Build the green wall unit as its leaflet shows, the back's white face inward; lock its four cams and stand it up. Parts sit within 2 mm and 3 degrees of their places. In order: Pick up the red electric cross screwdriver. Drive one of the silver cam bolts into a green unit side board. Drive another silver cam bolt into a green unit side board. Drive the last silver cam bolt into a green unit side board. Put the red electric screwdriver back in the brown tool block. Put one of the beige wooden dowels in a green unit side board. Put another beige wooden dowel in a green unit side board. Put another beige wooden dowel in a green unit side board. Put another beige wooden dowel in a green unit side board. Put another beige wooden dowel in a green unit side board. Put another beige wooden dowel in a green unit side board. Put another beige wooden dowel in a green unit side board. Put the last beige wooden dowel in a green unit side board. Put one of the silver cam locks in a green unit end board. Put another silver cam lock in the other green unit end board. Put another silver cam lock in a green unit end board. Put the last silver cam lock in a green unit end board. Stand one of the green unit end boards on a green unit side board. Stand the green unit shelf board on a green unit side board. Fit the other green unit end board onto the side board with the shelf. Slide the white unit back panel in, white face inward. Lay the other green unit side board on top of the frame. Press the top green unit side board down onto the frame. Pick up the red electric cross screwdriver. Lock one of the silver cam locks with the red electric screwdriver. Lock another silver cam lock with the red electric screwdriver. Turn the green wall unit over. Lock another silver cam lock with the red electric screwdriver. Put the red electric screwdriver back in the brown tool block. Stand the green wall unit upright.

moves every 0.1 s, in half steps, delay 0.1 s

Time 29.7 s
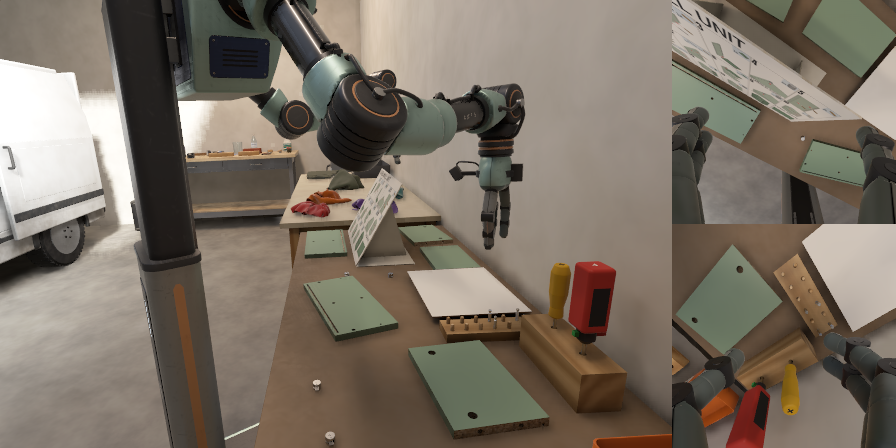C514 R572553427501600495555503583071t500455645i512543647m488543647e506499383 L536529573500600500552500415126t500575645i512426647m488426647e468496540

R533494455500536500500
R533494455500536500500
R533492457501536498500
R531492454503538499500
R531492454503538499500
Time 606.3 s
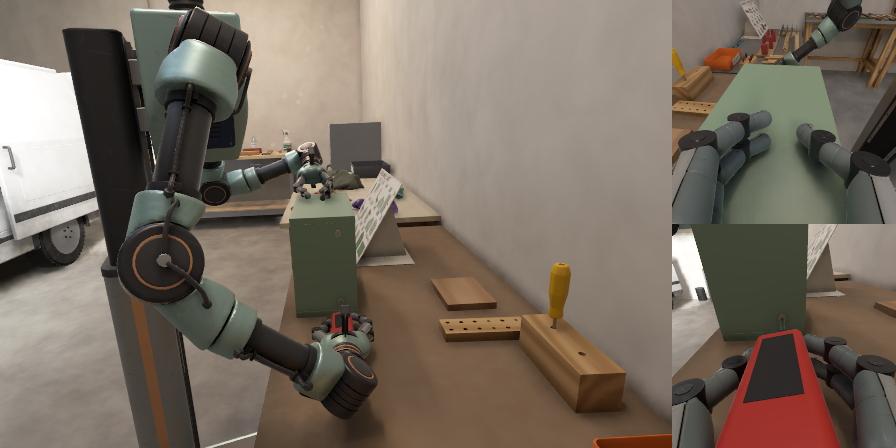C514 R499600435499511599600499501036t500472644i512523646m488526646e441540368 L483545514509536407400504492022t500520646i512481647m488481646e402543556

hold
hold
Lm500494504
R501498514 L500514502
R503498507 L500492500
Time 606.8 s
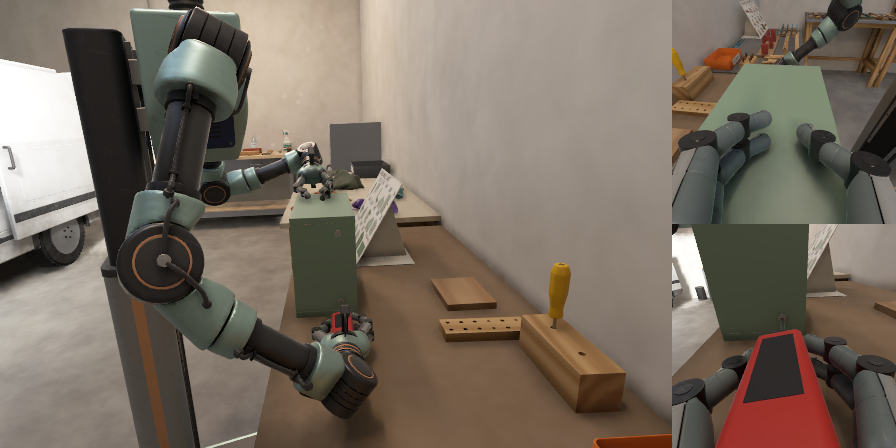C514 R499600435499512599600499501036t500472644i512523646m488526646e441540368 L483545514509536407400504492022t500520646i512481647m488481646e402543556

R503496496 L500470498
R501496482 L501454496m500498501
R500488469 L498460498m500504497
R499476459502500500500 L496480497m500505497
R500458457504500501500 Lm500505497
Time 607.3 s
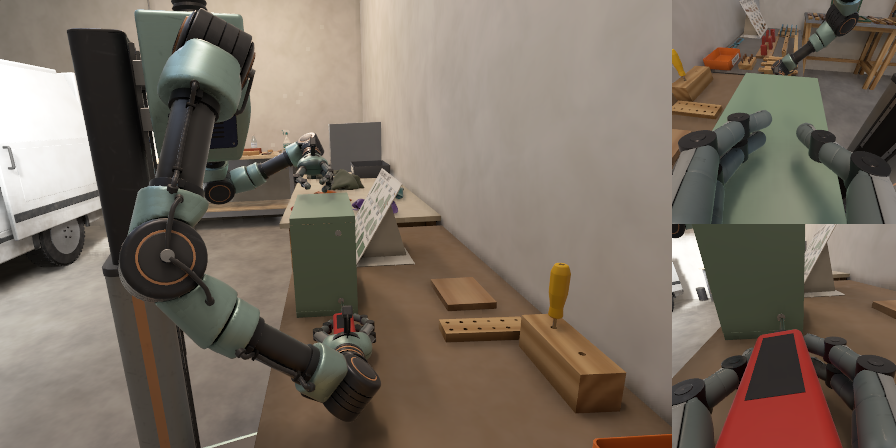C514 R499599432499512599600500501036t500472644i512523646m488526646e442538365 L483538514508538408400500491024t500520646i512481647m488477650e404543559

R499438459506498501500
R498428465508498499500
R500424467510498500500
R500426467510500500500
R499436471508500499500
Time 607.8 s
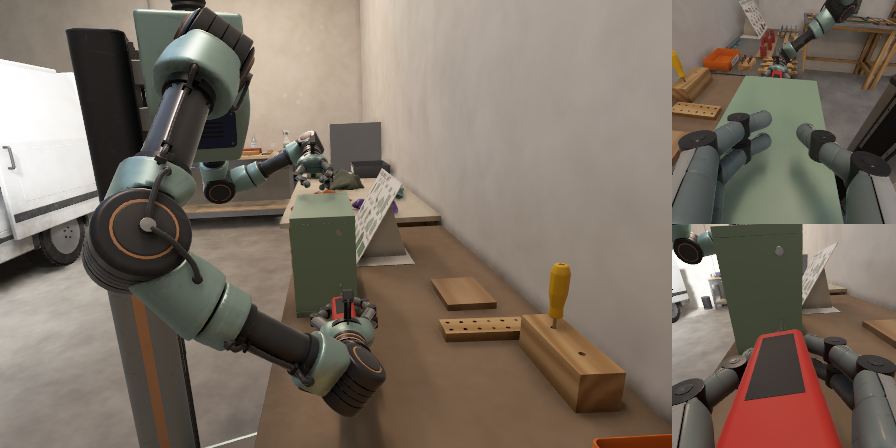C514 R499584421498506600600500502036t500472644i512523646m488526646e443526351 L483538514508538408400500492022t500520646i512481647m488481647e404542559

R500450478506500501500 L498498500
R499464486506500501500
R498476491
hold
hold
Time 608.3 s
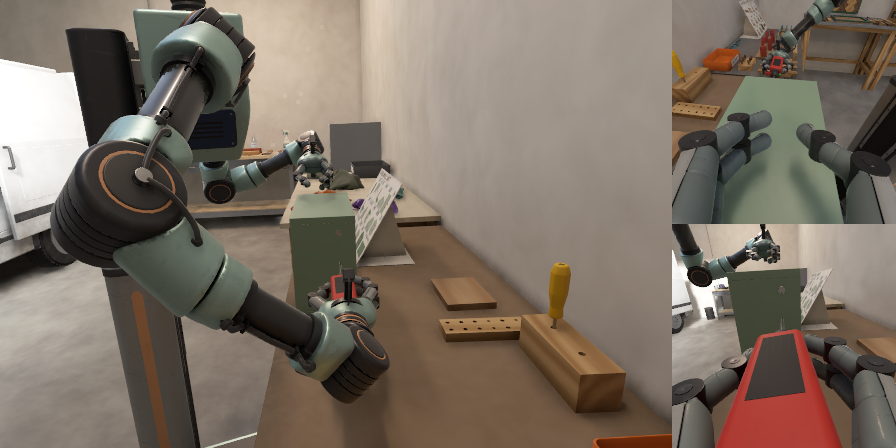C514 R499572416498501600600501502036t500472644i512523646m488526646e446515342 L483538513508538408400500492022t500520646i512481647m488481647e404543559

hold
hold
R498498500
R494498499
hold
hold
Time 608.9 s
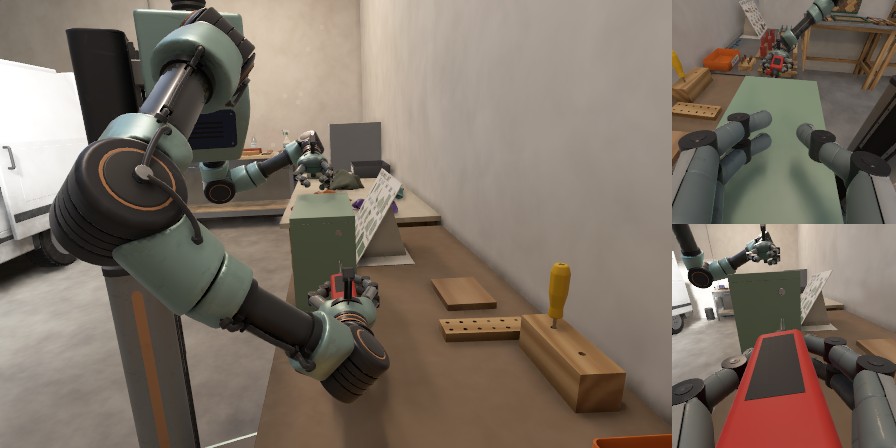C514 R499571416498500600600500502036t500472644i512523646m488526646e446515342 L483538514508538408400500492022t500520646i512481647m488481647e404543559

hold
B498499500
B489496497
B475492494
B460487491
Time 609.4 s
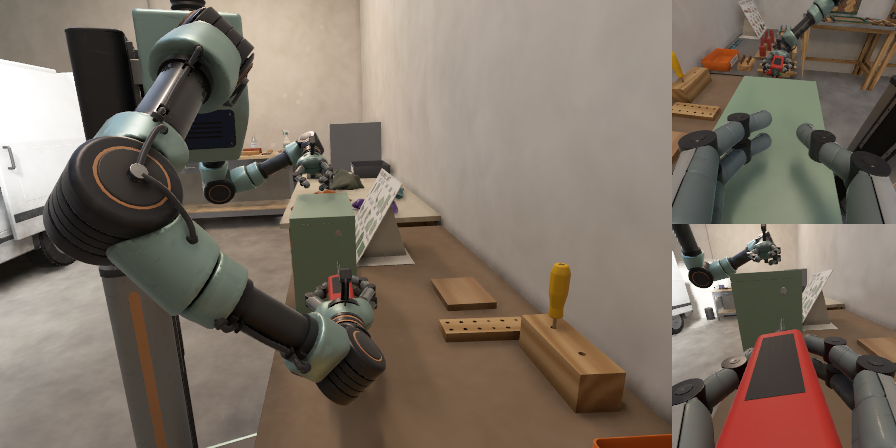C514 R497572414498501600600501502036t500472644i512523646m488526646e445515341 L482538512507537407400500492022t500520646i512481647m488481647e403542558

B451483488
B448482487
B451484488
R507498505500500500500 B461487491
B477492494
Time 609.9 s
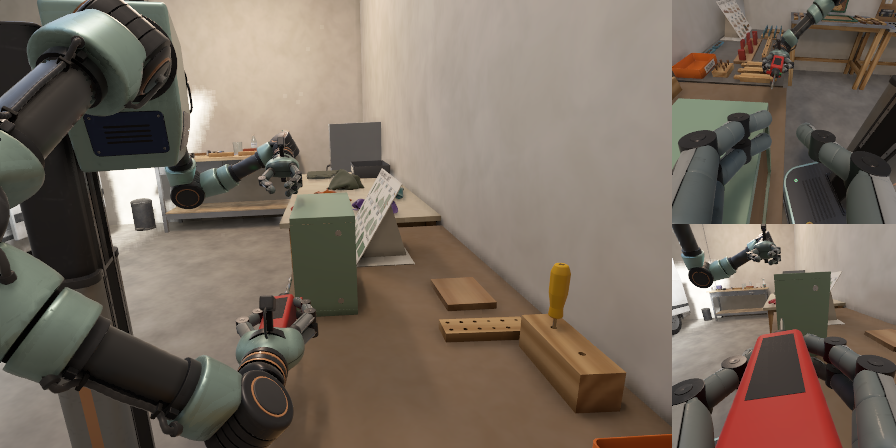C514 R472571393503500600600500497036t500472644i512523646m488526646e419514324 L461537491504538408400500496022t500520646i512481647m488481647e387542543

B491497498
B495495497
B491488494
B482479490
B474470487
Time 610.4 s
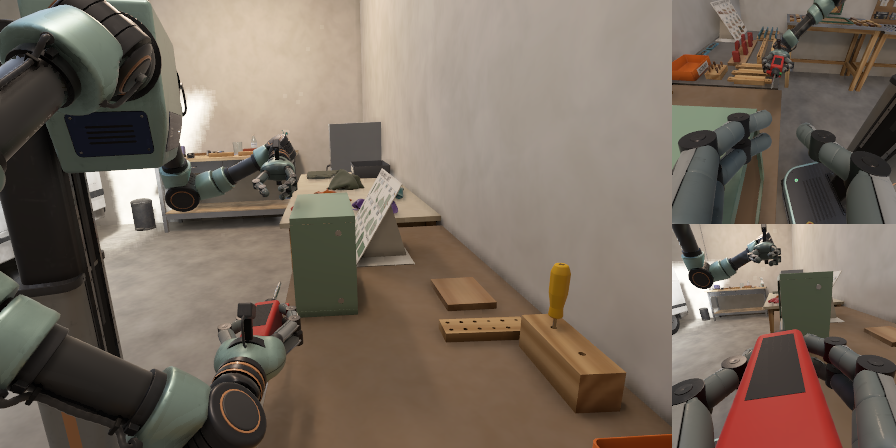C514 R469571388504501600600501496036t500472644i512523646m488526646e411515317 L459538487502537407400500498022t500520646i512481647m488481647e383542536

B468463484
B462458481
B458454479
R500498500 B457452478
B456450477
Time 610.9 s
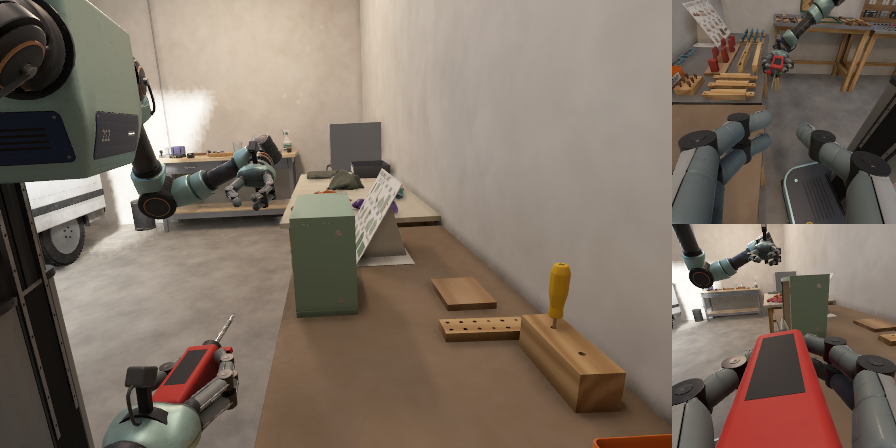C514 R451571355511500599599500489036t500472644i512523646m488526646e392515292 L448538454495538407400500505022t500520646i512481647m488481647e377542513

B454449476
B456451477
R496498500 B458453478
B460455479
L498500504 B465461482
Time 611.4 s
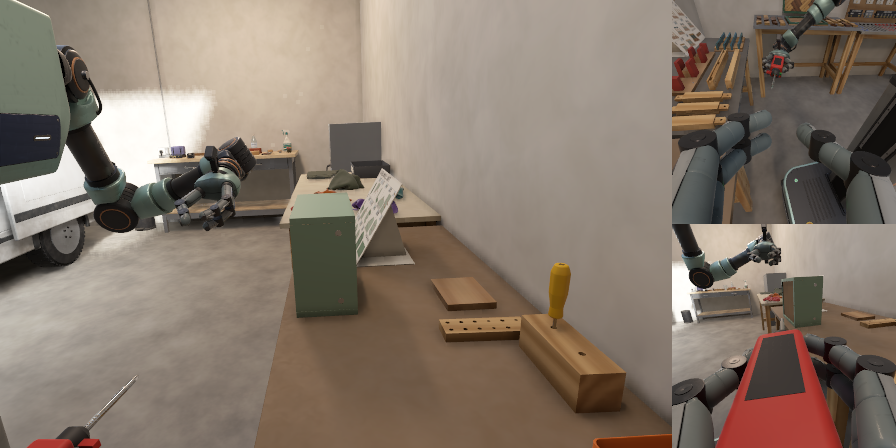C514 R428571318519500598598500481036t500472644i512523646m488526646e363515261 L434538417488538408401500513022t500520646i512481647m488481647e368543482

B470466484
B476473487
B483481491
B490489495
hold
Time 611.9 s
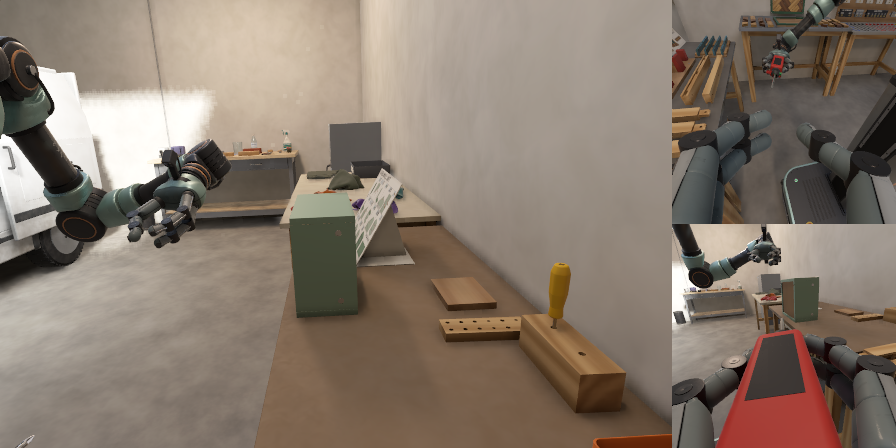C514 R413571298524500597597500476036t500472644i512523646m488526646e344515243 L423538397483538409402500518022t500520646i512481647m488481647e360542463

hold
hold
hold
hold
hold
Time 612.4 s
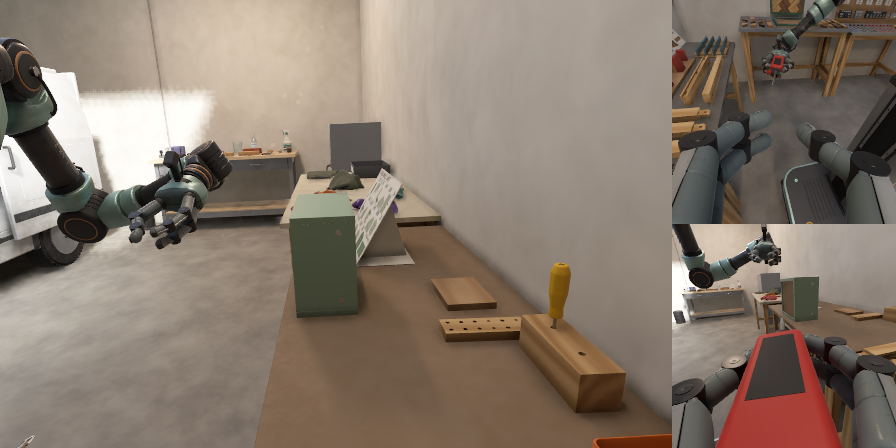C514 R413571299524500597597500476036t500472644i512523646m488526646e343515242 L424538398483537409402500518022t500520646i512481647m488481647e360543462

hold
hold
L516500529508498497500t500502500i500498500m500498500
L533502553516498497500t500510500i500490500m500490500
L546504574522496494500t500519500i500481500m500481500
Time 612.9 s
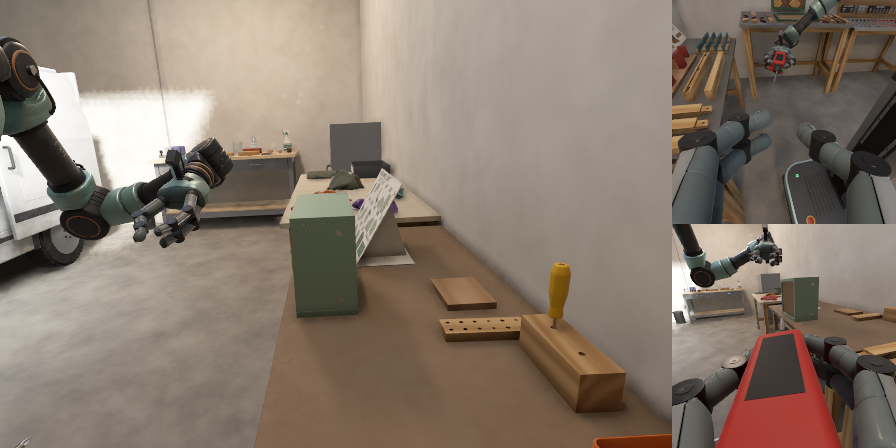C514 R413571299524500597597500476036t500472644i512523646m488526646e343515242 L426538401484541410402501518023t500521646i512480647m488481647e361541464

L553504586525494492500t500525500i500475500m500475500
L556504592527492492500t500527500i500472500m500472500
L556504594527492492500t500528500i500471500m500471500
L556504594527492492500t500529499i500473500m500476500
L556502592527492492500t500527496i500475497m500475497
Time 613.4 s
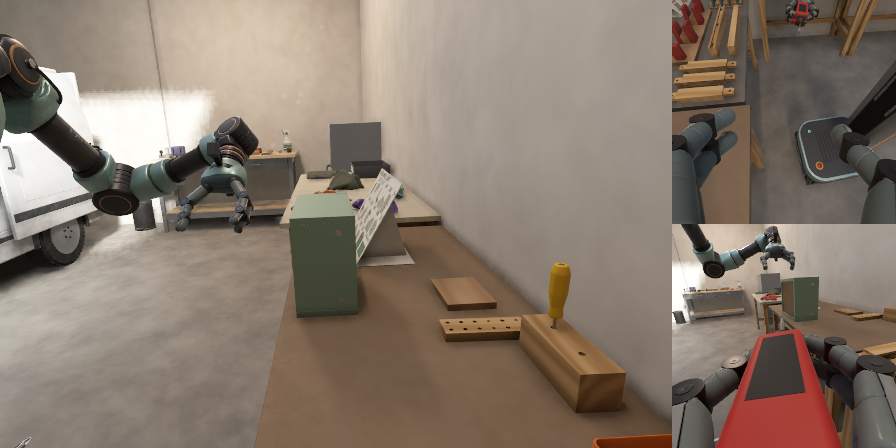C514 R413571299524500597597500476036t500472644i512523646m488526646e343515242 L442540424492562422401504512095t500557647i512444647m488445648e371531477

L556502592527492492500t500527490i500472490m500471490
L554502592527492492500t500525486i500472486m500470486
L554502594527490492500t500517489
L552502592527490492500t500511493
L552504592529490491500t500506496
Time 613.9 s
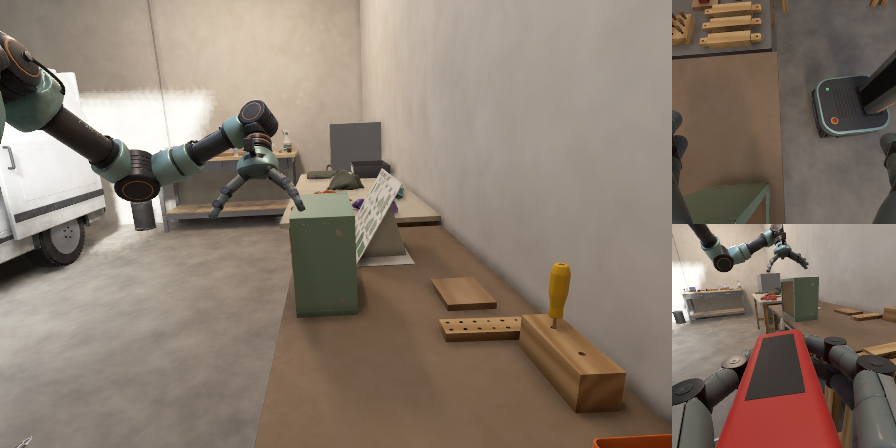C514 R413571299524500597597500476036t500472644i512523646m488526646e343515242 L458541449503579438401509506126t500592634i512407635m488407635e381524480

L554502594529490491500t500502498
L554502594529490491500
L552500592529490491500
L552498594530490493500
L552494594532490497500
